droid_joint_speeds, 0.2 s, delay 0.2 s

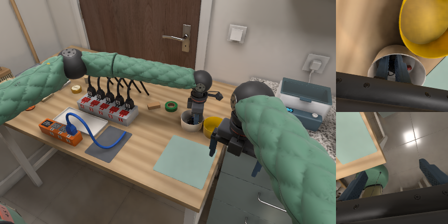R joints -7 117 15 121 117 -82 35, 573 -468 213, 0 0 -100, 0 -100 0, 110. L joints 97 1 -99 69 99 -83 -1, 851 -231 22, 0 0 -100, -92 -38 0, 14. Torso joints 479. Camera 161 -520 720, 63 40 -66, 54 -84 0

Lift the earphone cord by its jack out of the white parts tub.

[0.00, 0.00, 0.00, 0.00, 0.00, 0.00, 0.00, 0.00, 0.00, 0.00, 0.00, 0.00, 0.00, 0.00, 0.00, 0.87, 0.000]
